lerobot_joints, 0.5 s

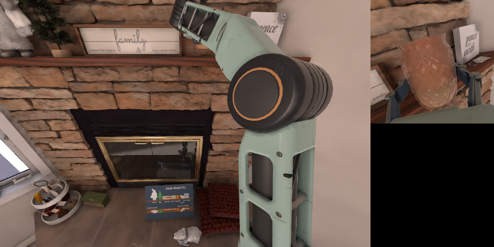R joints 0 19 28 56 -79 53 -117, 727 24 1347, 90 -42 -9, -42 -91 2, 112. Torso joints 448. Base. Head 0 31. Camera 11 134 1292, 86 0 -51, 0 -100 0
{"j1.pos": 0.3, "j2.pos": 18.7, "j3.pos": 28.1, "j4.pos": 56.1, "j5.pos": -78.5, "j6.pos": 53.0, "j7.pos": -116.9, "grip.pos": 81, "t1.pos": 447.5, "forward.pos": 0.0, "left.pos": 0.0, "turn_left.pos": 0.0, "pan.pos": 0.0, "tilt.pos": 31.0}

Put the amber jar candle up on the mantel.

{"j1.pos": 0.4, "j2.pos": 21.3, "j3.pos": 29.1, "j4.pos": 53.7, "j5.pos": -77.5, "j6.pos": 48.4, "j7.pos": -119.0, "grip.pos": 74, "t1.pos": 447.8, "forward.pos": 0.1, "left.pos": 0.5, "turn_left.pos": 0.0, "pan.pos": 0.0, "tilt.pos": 30.9}
